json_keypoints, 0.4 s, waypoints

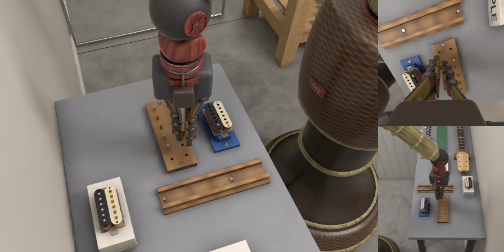R 594 75 63, 0 0 -100, 94 -34 0, 3. Camera 751 464 644, -24 -55 -80, -92 40 0
{"arm": {"points": [594.8, 74.9, 182.9, 583.5, 79.0, 63.0, 605.5, 70.9, 62.9]}}

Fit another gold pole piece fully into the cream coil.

{"arm": {"points": [527.1, 72.6, 208.2, 517.1, 76.1, 88.2, 535.9, 69.2, 88.2]}}
